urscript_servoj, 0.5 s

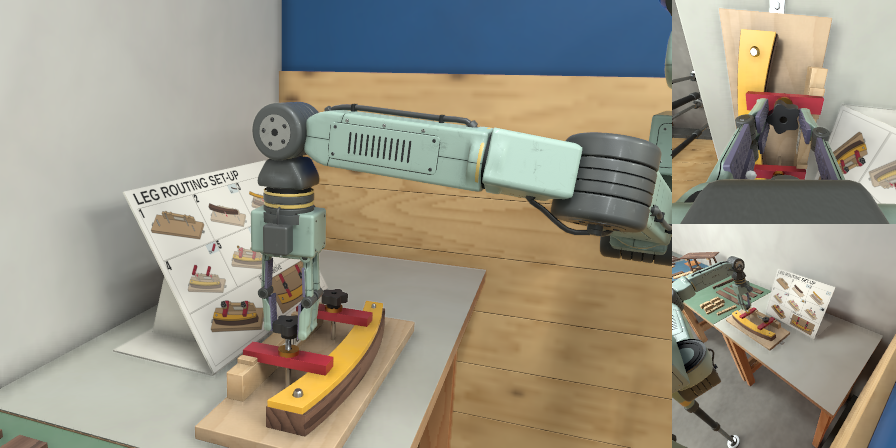R joints -93 108 87 84 -107 -95 -97, 590 428 119, 0 0 -100, 96 27 0, 39. Torso joints 617. Base. Camera 151 1019 424, 52 -82 -23, -84 -54 2
servoj([-1.6284, 1.8796, 1.5228, 1.4638, -1.8759, -1.6512, -1.6944])
rq_move(173)
set_torso([0.617])
set_base([0.000, 0.000, 0.0000])

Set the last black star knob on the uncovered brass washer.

servoj([-1.6271, 1.8737, 1.5254, 1.4626, -1.8703, -1.6478, -1.6918])
rq_move(192)
